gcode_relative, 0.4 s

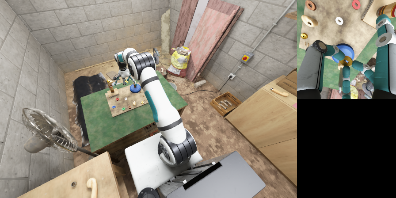R 740 39 177, 0 0 -100, 90 -43 0, 25, tips 0 -20 132, 93 -30 144, 12 16 133, -12 16 133, -91 -30 144. Base. Camera 10 156 895, 53 -25 -81, -42 -91 0

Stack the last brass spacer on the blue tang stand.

G91 G1 X18.2 Y-61.4 Z46.0 A0.1 B0.2 C0.3 S9.9
